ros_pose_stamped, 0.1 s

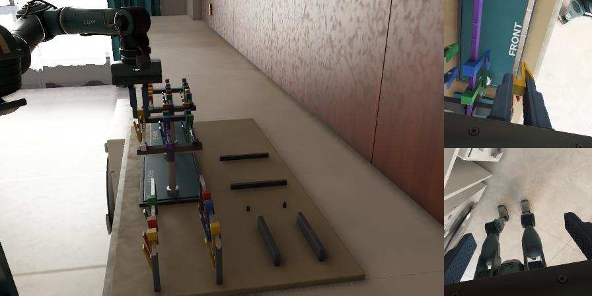R 395 -133 258, 0 0 -100, 0 -100 0, 110. L 149 500 179, 0 0 -100, -72 -69 0, 14. Base. Camera 878 -189 481, -54 75 -37, 82 58 -2
right_pose: {position: {x: 0.3950, y: -0.1331, z: 0.2576}, orientation: {x: -1.000, y: 0.001, z: 0.000, w: 0.000}}
right_gripper: {position: 0.1100}
left_pose: {position: {x: 0.1493, y: 0.4999, z: 0.1791}, orientation: {x: 0.919, y: -0.393, z: 0.000, w: 0.001}}
left_gripper: {position: 0.0135}
base: {forward: 0.0000, left: 0.0000, turn_left: 0.000}

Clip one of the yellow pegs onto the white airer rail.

right_pose: {position: {x: 0.3949, y: -0.1331, z: 0.2576}, orientation: {x: -1.000, y: 0.001, z: 0.000, w: 0.000}}
left_pose: {position: {x: 0.1493, y: 0.4998, z: 0.1736}, orientation: {x: 0.920, y: -0.393, z: -0.002, w: 0.000}}
left_gripper: {position: 0.0000}
base: {forward: 0.0001, left: 0.0000, turn_left: 0.000}
